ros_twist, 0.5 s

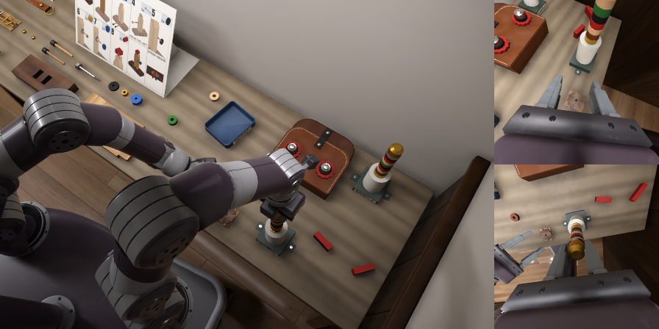R 350 -320 256, 1 0 -100, -17 -99 0, 32. L 361 -178 137, 7 -72 -69, -100 -9 -1, 53. Base. Camera 99 -408 1104, 35 22 -91, 45 -89 -4

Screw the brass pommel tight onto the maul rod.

right_twist: {linear: {x: 0.000, y: -0.001, z: 0.000}, angular: {x: 0.00, y: 0.01, z: 0.00}}
right_gripper: {position: 0.047}
left_twist: {linear: {x: 0.000, y: 0.000, z: 0.000}, angular: {x: 0.00, y: 0.00, z: 0.00}}
left_gripper: {position: 0.053}
cmd_vel: {linear: {x: 0.000, y: 0.000}, angular: {z: 0.000}}
